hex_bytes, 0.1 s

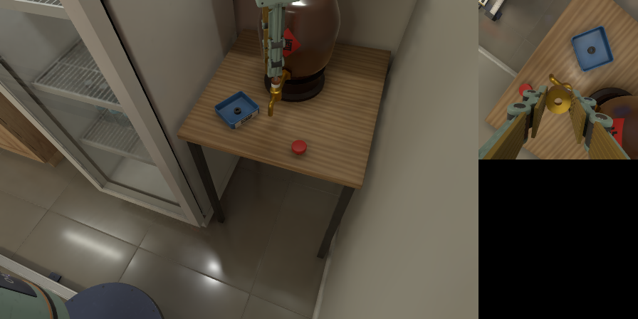R 35 470 594, -1 100 -1, -13 1 99, 36. Base. Camera 720, -8 83 56, 100 9 0

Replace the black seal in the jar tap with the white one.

7DA8308127FA7FD6D7D7A800800800
